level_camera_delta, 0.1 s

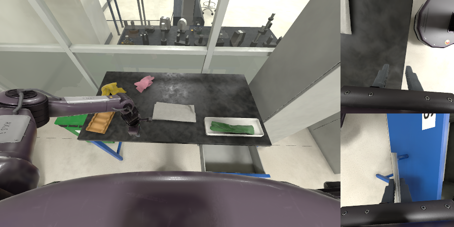R 401 922 52, 0 74 67, 3 -67 74, 10. L -195 730 322, 0 100 0, -3 0 -100, 36. Base. Head 0 58. Camera 1622, 0 85 53, 100 0 0

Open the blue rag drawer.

R500500497500500500490 L500500500500500500500
